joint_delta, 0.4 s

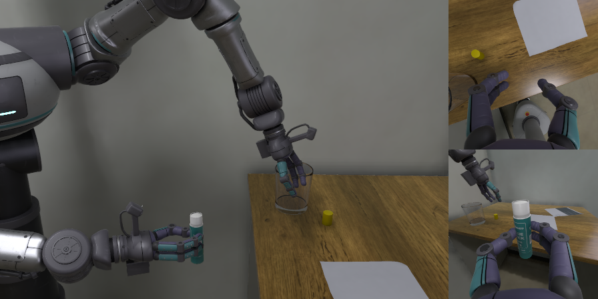R joints 48 -8 101 55 -6 -16 -43, 352 225 900, 24 97 -1, 97 -24 7, 13, tips 0 -12 95, 8 12 96, -8 12 96. L joints 132 23 -41 106 99 -21 -7, 304 453 903, 39 23 -89, 60 -80 6, 36, tips 0 24 96, 8 -23 97, -8 -23 97. Torso joints 329. Camera 820 -6 1257, -79 47 -39, 51 86 1

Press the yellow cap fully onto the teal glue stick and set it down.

R501500500501500501501487t500525484i500477488m500477488 L339539438292272430928501t500500500i500500500m500500500
